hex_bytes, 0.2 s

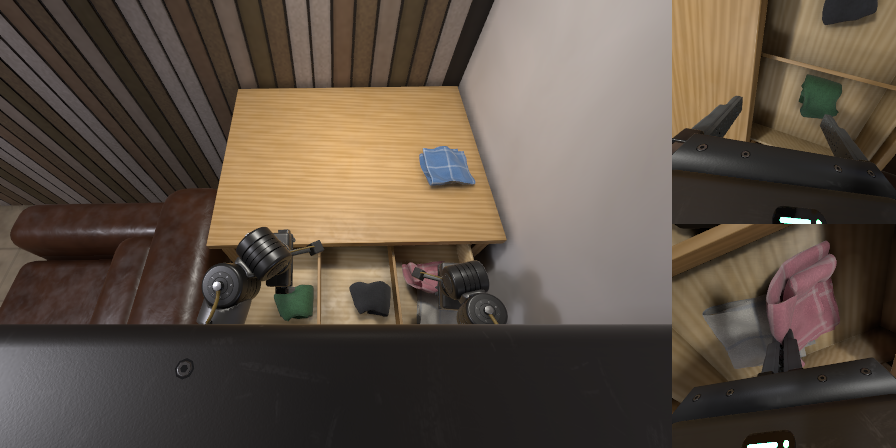R 289 812 221, 8 99 15, 9 -16 98, 3. L -113 686 254, 7 96 26, 2 26 -96, 110. Base. Head 0 62. Camera 1578, 0 88 47, 100 0 0

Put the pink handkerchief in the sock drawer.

7F17E97FD80D8017F0FF380080080080080080000B800800800800800
